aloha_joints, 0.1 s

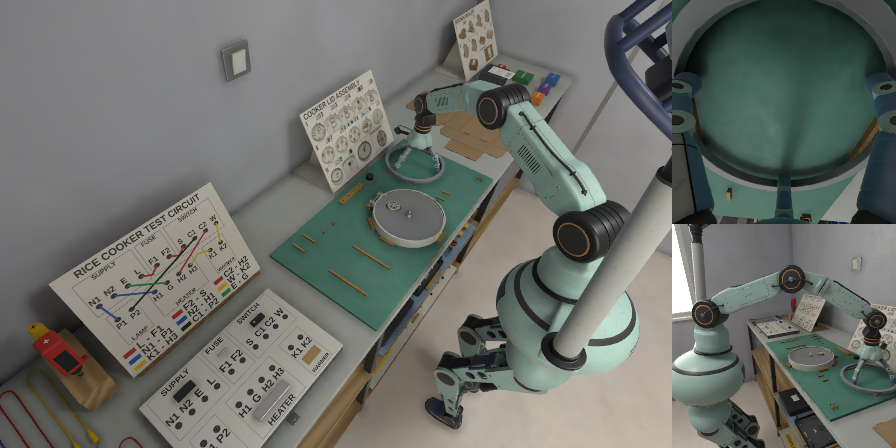R joints 28 60 58 5 56 79, 560 -315 26, 0 1 -100, -33 -94 -1, 142, tips 0 -91 141, 78 45 142, -78 46 141. Torso joints 283. Base. Camera 98 824 967, 39 -55 -74, -79 -62 4
[0.496, 1.049, 1.012, 0.080, 0.975, 1.372, 1.00, 0.000, -0.091, 0.141, 0.078, 0.045, 0.142, -0.078, 0.046, 0.141, 0.283, 0.000, 0.000, 0.000]

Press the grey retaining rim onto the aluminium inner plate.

[0.496, 1.051, 1.011, 0.080, 0.975, 1.372, 1.00, 0.000, -0.100, 0.134, 0.087, 0.050, 0.135, -0.086, 0.051, 0.134, 0.283, 0.000, 0.000, 0.000]
